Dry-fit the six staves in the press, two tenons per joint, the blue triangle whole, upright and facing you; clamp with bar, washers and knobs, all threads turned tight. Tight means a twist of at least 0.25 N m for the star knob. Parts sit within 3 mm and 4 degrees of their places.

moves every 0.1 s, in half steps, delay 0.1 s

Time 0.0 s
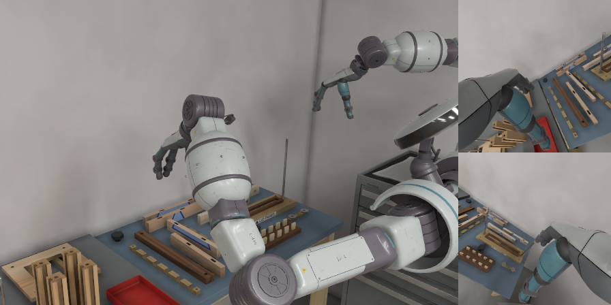C520 R598611671500600500429500570119t521486652i530630654m506630655e732563669 L469636557501600499572499431119t521514652i530370654m506370654e521654458

hold
Ri499500500m500498500
Ri497500500m500476498
Ri494500500m501446482
Ri493500499m502433454
Rm502452448
Rm502479463
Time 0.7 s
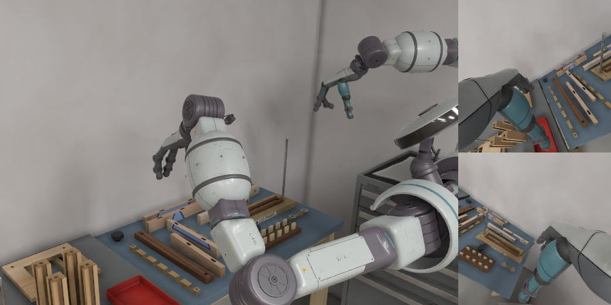C520 R598611671500600500429500570089t521486652i523627654m507565623e732563669 L469636557500600499572499431119t521514652i530370654m506370654e521654458

hold
Rm501498492
Rm500500494
R500498500 L500498500
R501490498e502488494 L500490500e498498506
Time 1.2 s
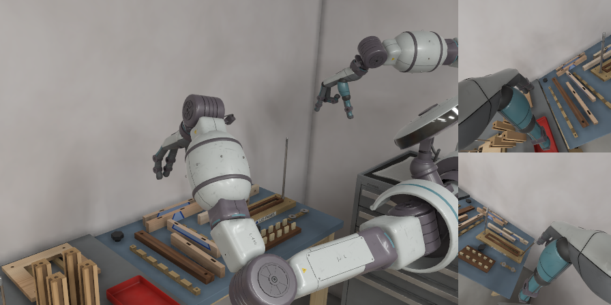C520 R598611671499600500429500570083t521486652i522625654m509554594e732563669 L469636557500600499572499431119t521514652i530370654m506370654e521654458

R501480498e504474488 L501480498e497492508
R501470498e504464485 L501470498e497484508
R501462498e502458487 L501464498500500500500e496478512
R501454498e504452485 L502456501e495472514
R500448500e504450485 L500448500e494470518
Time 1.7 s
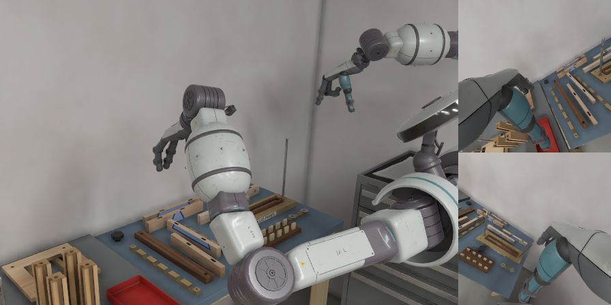C520 R599603670499600500429500570083t521486652i522625654m508555593e733556666 L470629556500600500572500431119t521514652i530370654m506370654e520651460

R500450500e502452487 L500448500e493468520
R500454500502500501500e503454490 L500454500e496468512
R500456500e503454490 L500456500e498464509
R500454500e503454490 L500454500e498464509
R500454500e500454490 L500454500e498464509
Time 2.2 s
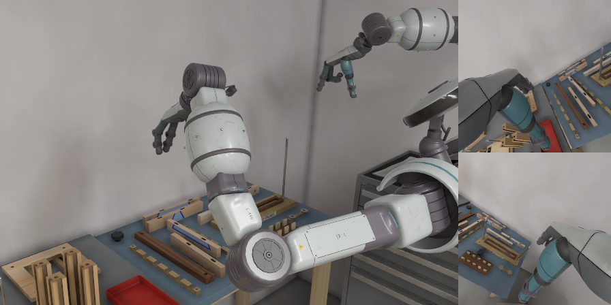C520 R599590670499600501429499570083t521486652i522625654m508555593e733543663 L470615556500600500572499431119t521514652i530370654m506370654e518642464

R500454500e502454491 L500454500e500464507
R501458498e502454491 L500458500e500462503
R501456498e502454491 L500456500502500501500e502462504
R501458498e502454491 L500458500e500462503
R500454500e501452488 L501454498e501460506
